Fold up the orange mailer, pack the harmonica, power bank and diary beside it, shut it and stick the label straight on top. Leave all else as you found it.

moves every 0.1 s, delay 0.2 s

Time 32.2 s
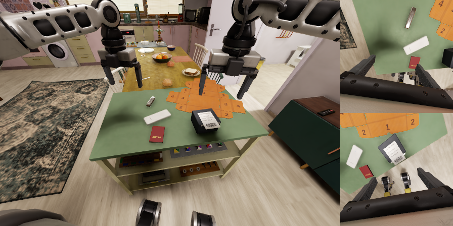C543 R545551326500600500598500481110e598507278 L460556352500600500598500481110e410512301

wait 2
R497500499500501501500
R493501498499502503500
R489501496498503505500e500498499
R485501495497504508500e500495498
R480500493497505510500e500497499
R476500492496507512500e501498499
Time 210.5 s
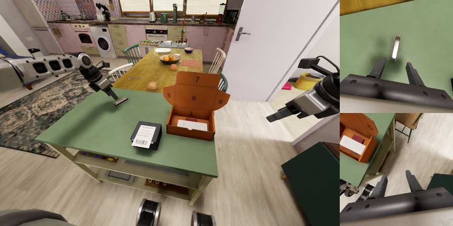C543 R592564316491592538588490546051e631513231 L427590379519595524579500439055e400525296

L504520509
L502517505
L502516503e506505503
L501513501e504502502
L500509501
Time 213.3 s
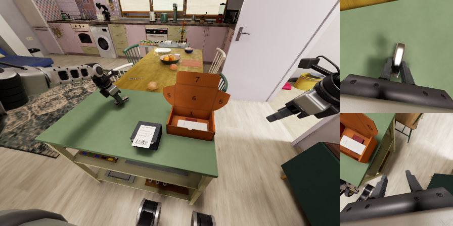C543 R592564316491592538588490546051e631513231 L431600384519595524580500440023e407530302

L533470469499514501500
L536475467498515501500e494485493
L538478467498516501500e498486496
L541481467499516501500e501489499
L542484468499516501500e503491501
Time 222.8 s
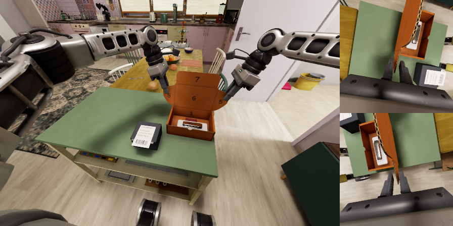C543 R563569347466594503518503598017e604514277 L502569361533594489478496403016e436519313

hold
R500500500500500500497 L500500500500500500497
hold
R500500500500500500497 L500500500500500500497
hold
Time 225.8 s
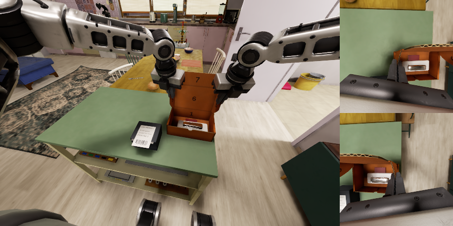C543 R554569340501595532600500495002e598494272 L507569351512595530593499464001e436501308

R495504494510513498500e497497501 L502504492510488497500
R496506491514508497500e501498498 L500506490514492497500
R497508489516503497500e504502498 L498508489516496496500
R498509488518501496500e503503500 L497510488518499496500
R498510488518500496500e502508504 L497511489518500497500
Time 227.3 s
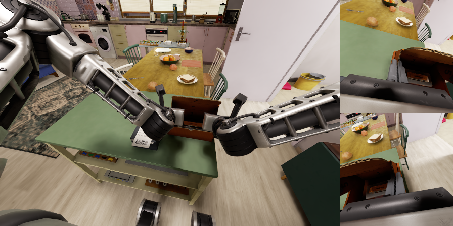C543 R550579329519553582597502476002e598508279 L506579339517553583598498481001e442507311

R500500500
hold
hold
R500499499
R501495493
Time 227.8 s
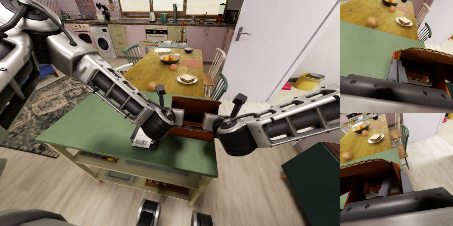C543 R550578329519553583597502477025e598508279 L506579339517553583598498481001e442507311

R502492486
R502491484500499499500
R501492486
R501495492
hold
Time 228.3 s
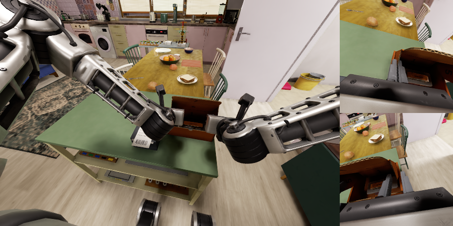C543 R550575324518553583597501478025e600506277 L506579339517553583598498481001e442507311

hold
hold
Re503505500
R499500500e511520499
Re519533497
Re518538496
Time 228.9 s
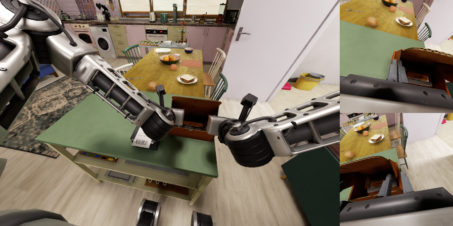C543 R550574322518553583597501477025e602509276 L506579339517553583598498481001e442507311

Re515539495
Re513538494
Re511538493 Le500501500
Re509537492
Re505536492
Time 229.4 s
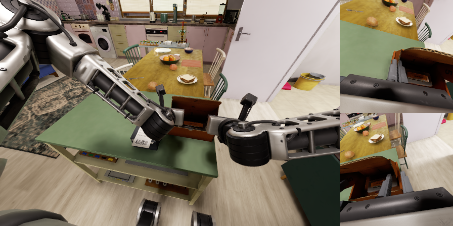C543 R550574322519553583597501477025e609525274 L506579339517553583598498481001e442507311

Re504536491
Re501538490
Re499536490
Re497534490
Re495534489
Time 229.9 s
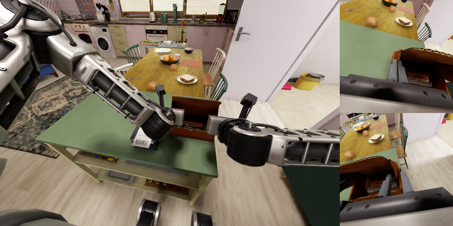C543 R550574322519553583597501477025e612545269 L506579339517553583598498481001e442507311

Re492535488
Re490534488
Re488533487
Re486533487
Re484532486
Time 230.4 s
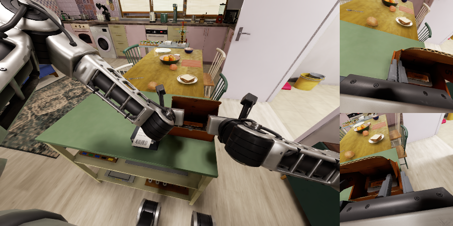C543 R550574322519553582597501477025e609563263 L506579339517553583598498481001e442507311

Re481532485
Re479531484
Re476530484
R502500500500499500540e483521486
R505501501499497499540e499508488
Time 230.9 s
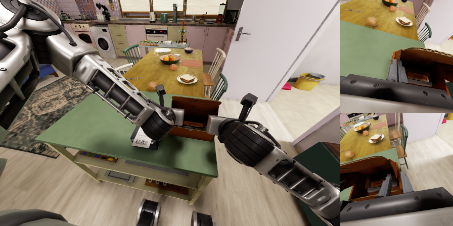C543 R550574322518553583597501478025e600580256 L506579339517553583598498481001e442507311

R506501501499492497540e512497490
R503502501498487496512e520492490
R501502500497484496500
R500501501497483495500
R499501500497483495500
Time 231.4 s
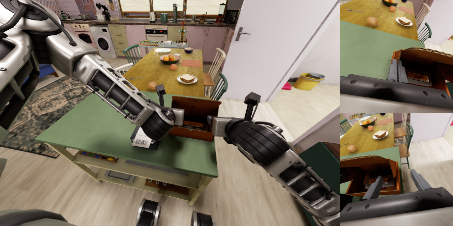C543 R552575322507556583600496495076e603583248 L506579339517553583598498481001e442507311

R498501500497482495500
R498502500497482495500
R499502501497482495500
R500502501498483495500
R500502501499483495500
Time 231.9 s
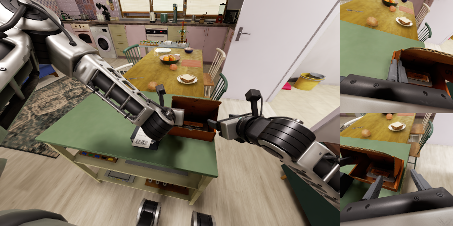C543 R551576323488560579596488524076e611577244 L506579339517553583598498481001e442507311

R500502500501482495500
R501502501502482495500
R502502501503482495500
R502502501504482495500
R503502502504483495500
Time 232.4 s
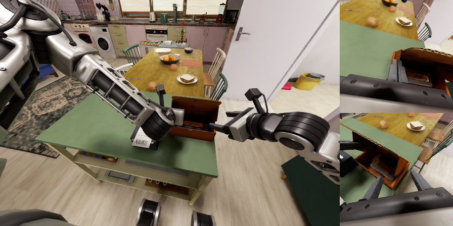C543 R552577323467561572579477556076e621567238 L506579339517553583598498481001e442507311

R504503503505483495500
R506503504506483495500
R508504505507483495500
R510504505508484495500
R513503505508484495500
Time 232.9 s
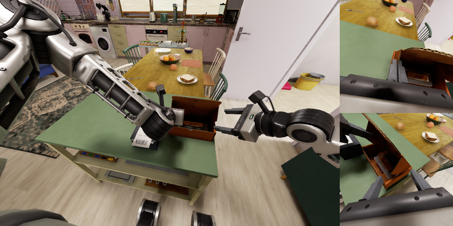C543 R554578324452559565558466574076e625561235 L506579339517553583598498481001e442507311

R515499503509484494500
R515494500510485494500
R507489498510485495500
R494485496510486495500
R482487498509488496500
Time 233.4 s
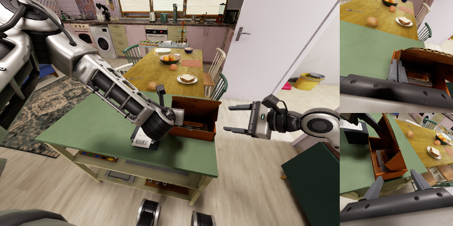C543 R561577326440554559532449580076e628556231 L506579339517553583598498481001e442507311

R476496503506492497500
R476505510503496499500
R479510513e490510520
R484511512e491509516
R488509510
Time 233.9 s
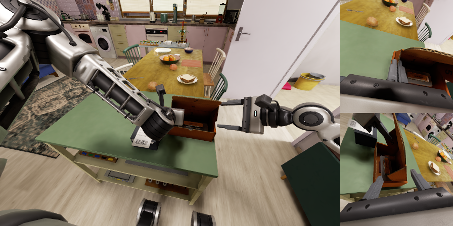C543 R550575328433551555517439577076e624560238 L506579339517553583598498481001e442507311

R493507506
R497503503
hold
hold
hold
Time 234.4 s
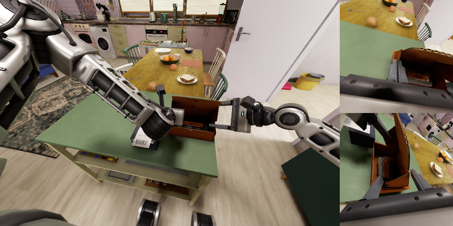C543 R546578331434551555517439577076e622562242 L506579339517553583598498481001e442507311

R500500500500500500496
hold
R500500500500500500496
hold
R500500500500500500496
hold
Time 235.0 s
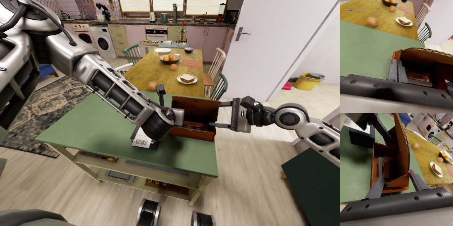C543 R546578331434551555517439577067e622562242 L506579339517553583598498481001e442507311

R500500500500500500496
hold
R500501500500500500496
hold
R500502499500500499496
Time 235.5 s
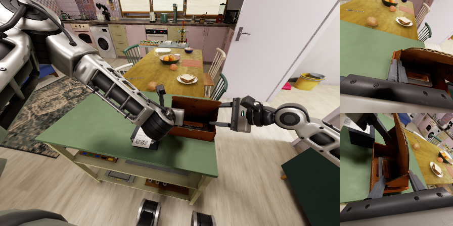C543 R547577331434550555517438577056e622562242 L506579339517553583598498481001e442507311

hold
hold
hold
L500501501499500500523
hold
L499500500
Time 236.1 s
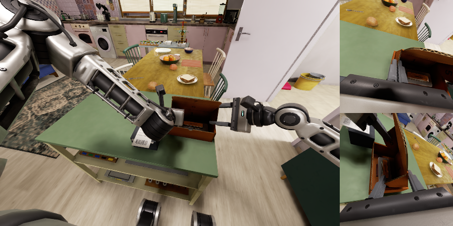C543 R547578331434550556517438577056e622562242 L506579339517553583598498481004e442507311

hold
L498497496
L495493490
L493491487
L492491487501501501500
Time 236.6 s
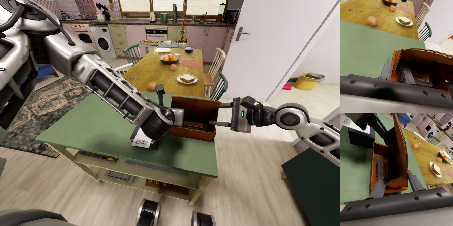C543 R547578331434550556517438577056e622562241 L506578338517554583598498481024e441506311

L494494490
hold
hold
hold
L498497501499501502540e498492497
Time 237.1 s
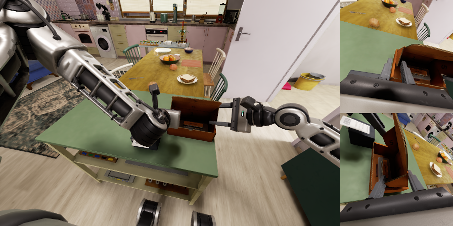C543 R547578331434550556517438576056e622562241 L503575333518553583598499480024e439504310

L496494502497502505540
L496493501495504509540
L498494500493507512510
L500494500492508514500
L501495499492508515500
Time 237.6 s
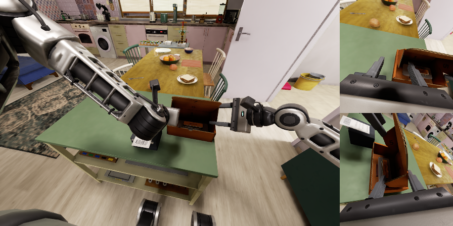C543 R547578331434550556517438576056e622562241 L502573333516559579597507475067e436498307

L502494498492509514500
L502493498492510513500e501482489
L502492498492511513500
L503492498491512512500
L504491498491512511500
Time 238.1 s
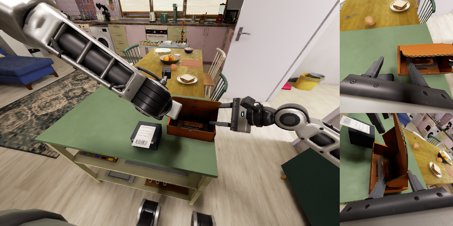C543 R547578331434550556517438576056e622562241 L502570333512572568588524459067e436490303

L504489498492512511500
L505487497492513511500
L506484497491513510500
R500501500 L506482497491514510500
L507479496491515509500
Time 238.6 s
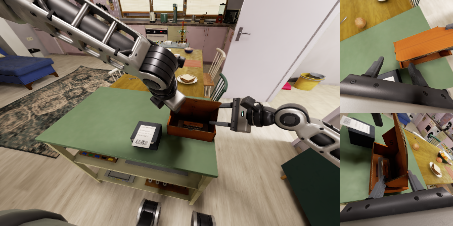C543 R547578331434550556517438576056e622562241 L504564331509584554570533437067e435485298

L508476495492515508500e502495497
L509474495492515508500e504495497
L511472495491515507500e507497499
L511470495491515507500
L513468496492516506500
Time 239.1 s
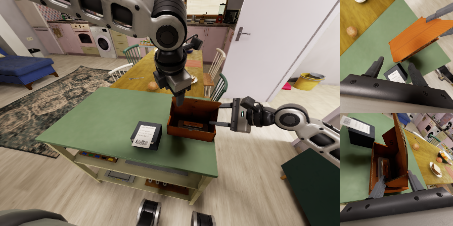C543 R547578331434550556517438576056e622562241 L508552329507592538545531416067e436482297

L515468497492516506500
L521472503491516506500
L526480509491516505500
L530499516492516504500
L531517521492516504500e543520512
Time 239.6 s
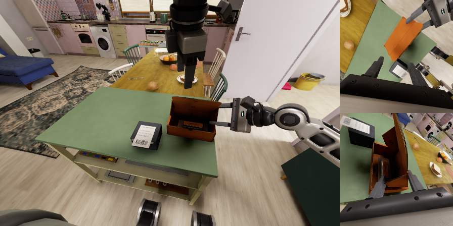C543 R547578331434550556517438576056e622562241 L518534328504598518513518402067e448483299

L530531523492516504500
L527537521493515503500
L521539514495511502500
L515537505496508501500
L507527498
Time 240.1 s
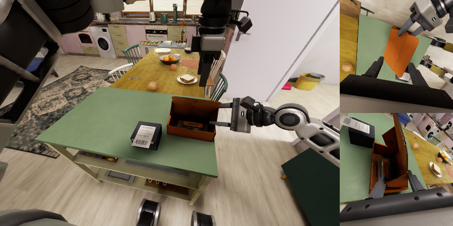C543 R546578331434550556517438576056e622562241 L532544337501600504486504401067e466494305

L502516494500501500500e498502501
L500506495
hold
hold
L499503498
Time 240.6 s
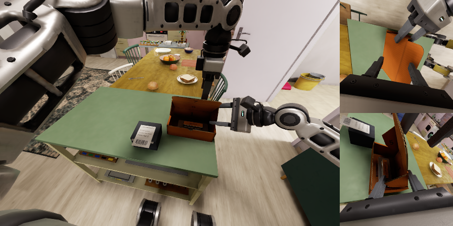C543 R547578331434550556517438576056e622562241 L536556337500600500479500402067e471501306

L498507495
L498513491501500500500
L497519489503500500500
L497523490505500499500
L498525493507501499500
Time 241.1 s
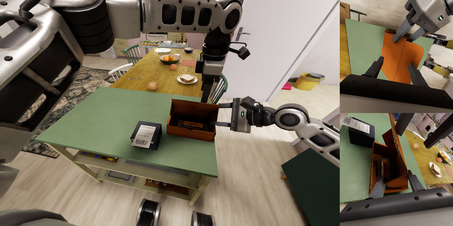C543 R547578331434550556517437576056e622562241 L535559334500600501479501402067e468501307

L499524498509501498500
L500523502509500498500e497498500
L500519504507500499500
L501515504505500500500
L501509503503500500500
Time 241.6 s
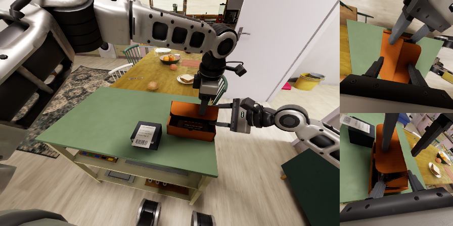C543 R547578331434550557517437575056e622562241 L535569333504599515479515403067e465500308

L500506501
hold
R500500500498500500500
hold
L500503501501500500496
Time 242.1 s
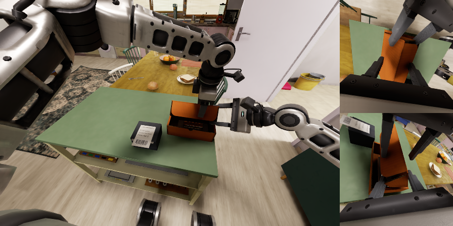C543 R547578331434550556517437576056e622562241 L535572334504598518479518404067e465500308

hold
L500502501501500500496
hold
L500502502500500500496
hold
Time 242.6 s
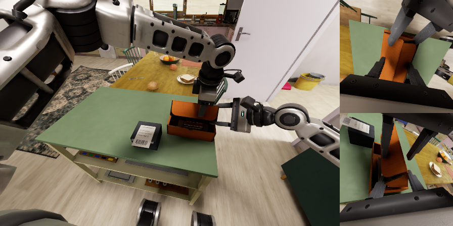C543 R547578331434550556517438576056e622562241 L535572333504598518479519404059e465500308

L500501502501500500496
hold
L500500502501500500496
hold
L500500503501499500496
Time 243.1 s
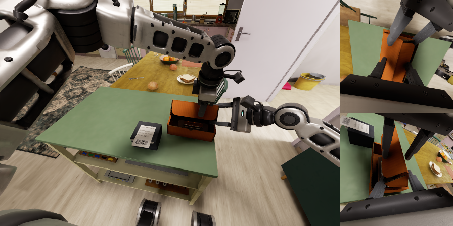C543 R547578332434551556518438577056e622562242 L535572333504598518478518404049e465501308

hold
L500500503501500500496
hold
L500500502501500499496
hold
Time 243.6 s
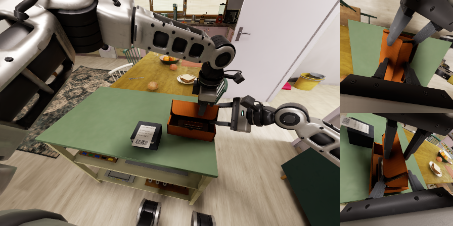C543 R547578332434551556518438577056e622562242 L535572333503598518478518404042e465501308

L500500501500499500496
hold
L500500501500500500496
hold
hold
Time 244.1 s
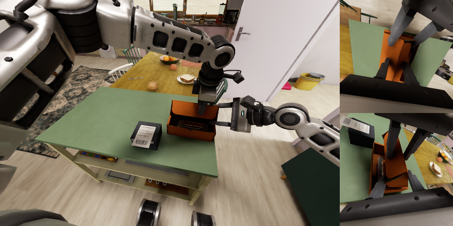C543 R547578331434551555517438577056e622562242 L535572334504598518479519404034e465501308

hold
R500502500500499500519
hold
R500501500
hold
R502498499
R504496497
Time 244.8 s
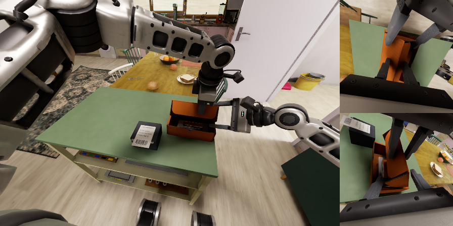C543 R547578331434551555517439577075e622562241 L535572334504598518479519404033e465501308

R509493493
R514490488
R519487485 L500501499502500500500
R521485485 L499503498504500499500
R525482487 L499506495508500498500
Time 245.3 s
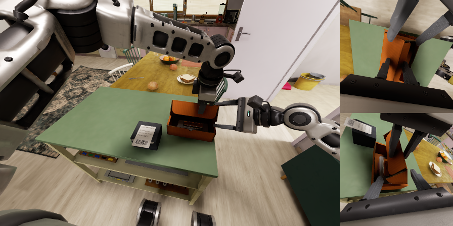C543 R550575328434551555517438577075e625560238 L535572334504598518479519404033e465501308

R531480489 L498510493513500497500
R531480491 L498513492517500497500
R525484494 L498515492518500497500e510484490
R516490497 L498516492518500496500
R507496499 L498516493518500496500
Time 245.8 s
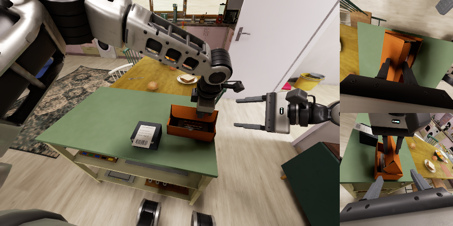C543 R566565321434551555517438577075e631548225 L534576331508591540481541411033e466494305

L499514495515500497500
L499511496511500498500
L500507498507500499500
R500500500 L500503499
L500501499500500500500
